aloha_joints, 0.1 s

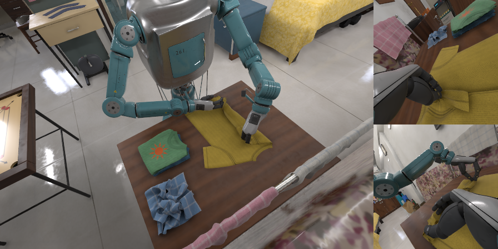R joints 38 43 -78 112 35 0 74, 350 34 761, -30 90 -33, 94 34 8, 40, tips 15 19 124, 21 75 125, 4 75 125. L joints 59 4 -38 67 46 -70 -28, 610 4 751, 0 1 -100, -50 87 0, 0, tips 14 -44 123, 21 -55 125, 3 -54 124. Torso joints 204. Base. Camera 859 -356 1430, -55 21 -81, 51 85 -12
[1.027, 0.068, -0.664, 1.173, 0.801, -1.223, -0.481, 0.00, 0.014, -0.044, 0.123, 0.021, -0.055, 0.125, 0.003, -0.054, 0.124, 0.670, 0.752, -1.354, 1.960, 0.609, 0.009, 1.294, 0.42, 0.015, 0.019, 0.124, 0.021, 0.075, 0.125, 0.004, 0.075, 0.125, 0.204, 0.000, 0.000, 0.000]

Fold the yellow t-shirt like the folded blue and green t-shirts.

[1.028, 0.067, -0.664, 1.172, 0.801, -1.223, -0.481, 0.00, 0.020, -0.073, 0.107, 0.020, -0.034, 0.114, 0.005, -0.045, 0.119, 0.690, 0.780, -1.371, 1.969, 0.618, 0.027, 1.303, 0.42, 0.015, 0.019, 0.125, 0.021, 0.074, 0.125, 0.004, 0.075, 0.125, 0.204, 0.000, 0.000, 0.000]
